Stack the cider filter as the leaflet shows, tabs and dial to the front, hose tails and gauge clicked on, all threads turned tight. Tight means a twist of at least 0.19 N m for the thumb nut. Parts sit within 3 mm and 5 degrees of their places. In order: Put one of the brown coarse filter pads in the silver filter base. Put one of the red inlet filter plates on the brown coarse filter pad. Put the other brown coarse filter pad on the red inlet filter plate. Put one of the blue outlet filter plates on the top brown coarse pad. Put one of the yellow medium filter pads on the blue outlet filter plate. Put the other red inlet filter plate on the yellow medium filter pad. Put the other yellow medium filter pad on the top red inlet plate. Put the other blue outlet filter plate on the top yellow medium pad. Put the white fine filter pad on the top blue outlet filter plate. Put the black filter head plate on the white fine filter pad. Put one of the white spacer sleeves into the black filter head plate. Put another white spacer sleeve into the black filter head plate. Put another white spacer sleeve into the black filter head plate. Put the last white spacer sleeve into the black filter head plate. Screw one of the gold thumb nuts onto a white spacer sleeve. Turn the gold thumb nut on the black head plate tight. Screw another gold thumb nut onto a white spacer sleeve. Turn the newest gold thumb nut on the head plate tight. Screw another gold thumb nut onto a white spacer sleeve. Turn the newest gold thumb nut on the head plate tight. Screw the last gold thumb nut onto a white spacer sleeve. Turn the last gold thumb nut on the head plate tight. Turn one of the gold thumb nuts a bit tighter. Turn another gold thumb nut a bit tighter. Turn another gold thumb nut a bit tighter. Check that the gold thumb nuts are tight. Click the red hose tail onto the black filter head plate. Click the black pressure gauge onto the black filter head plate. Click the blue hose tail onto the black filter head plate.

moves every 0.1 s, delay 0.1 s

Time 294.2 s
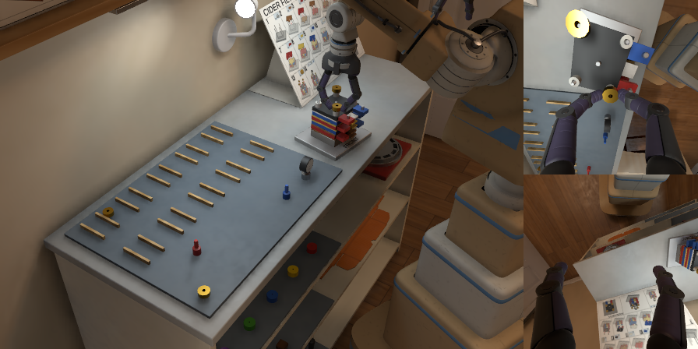C539 R623656603500600500416500445126t500426646i500574647e677573599 L547690553500600500591500458018t500517646i500483646e532589510

L501498500500498500500t500502500i500498500
L501499500501492500500t500504500i500496500
L501499499501475500500
L501499499500457500500
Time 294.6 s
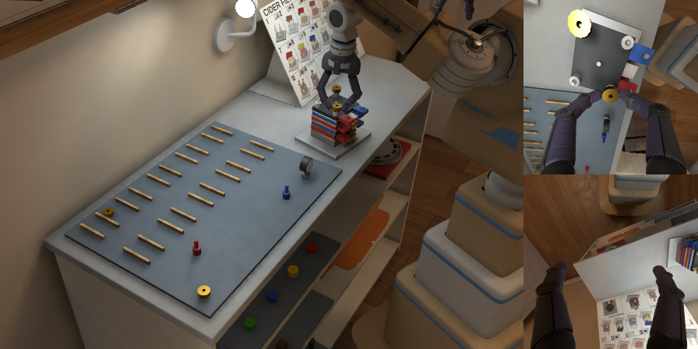C539 R623656603500600500416500445126t500426646i500574647e677573599 L547690553500600500592500462023t500520646i500480647e531590509

L501499499500449500500t500502500
L501499499500448500500i500499500
L501499499500448500500
L501499499500446500500
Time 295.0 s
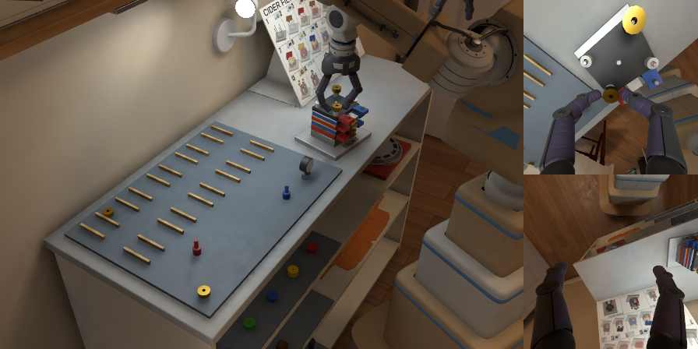C539 R623656603500600500416500445126t500426646i500574647e677573599 L547690553500600500595500531028t500523646i500478647e529593509

L501498499500446500500
L501498500500448500500e500505503
L502499500500448500500
L502499499500447500500
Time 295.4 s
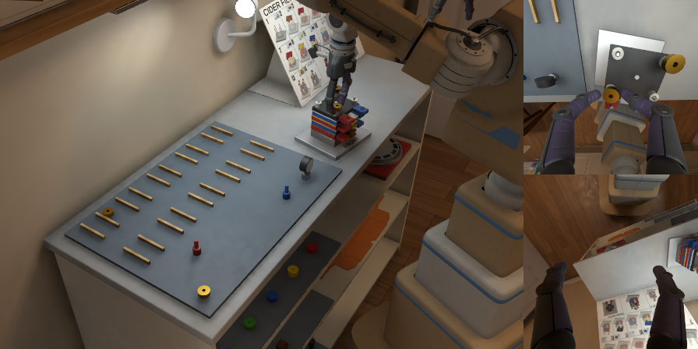C539 R623656603500600500416500445126t500426646i500574647e677573599 L547690553500600500544500590029t500523646i500477647e528596508

L501499499500446500500
L501499499500447500500
L501499499500448500500e502500503
L501499499500448500500
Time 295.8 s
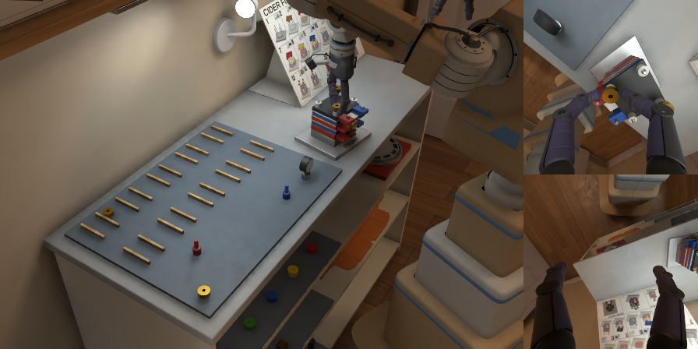C539 R623656603500600500416500445126t500426646i500574647e677573599 L547690553500600500467500594029t500523646i500477647e526599508

L501498499500447500500e501501502
L501498499500448500500e503498503
L501498499500447500500e503497503
L501498499500447500500
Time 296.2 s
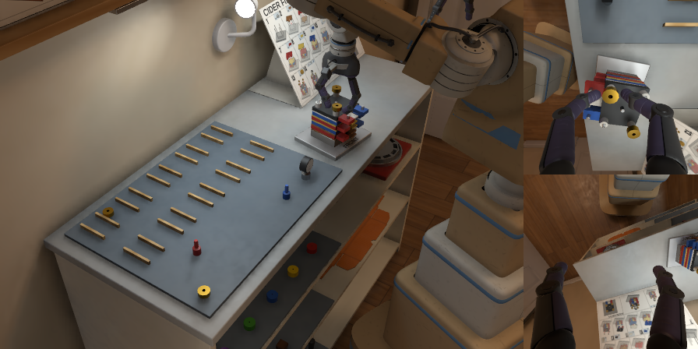C539 R623656603500600500416500445126t500426646i500574647e677573599 L547690553500600500409500542029t500523646i500477647e527598508

L501499500500447500500e500504502
L501499500500448500500e502498502
L502499499500447500500
L502498499500448500500
